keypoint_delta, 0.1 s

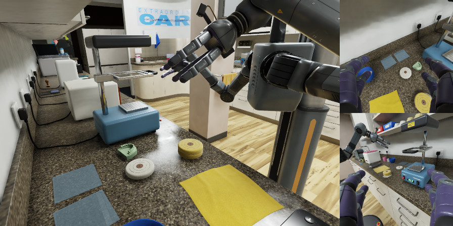R 36 155 1098, -19 14 -97, -97 9 20, 151, tips 22 -87 176, 22 87 176, -22 87 176, -22 -87 176. L 15 66 487, -81 56 -18, -9 18 98, 140, tips 22 80 176, 22 -79 177, -22 -79 177, -22 79 177. Camera 395, -1 36 93, 100 2 0

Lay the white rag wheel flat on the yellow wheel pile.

R500500500 L466536492518506512490518528t500495501i500510502m500510502r500490502
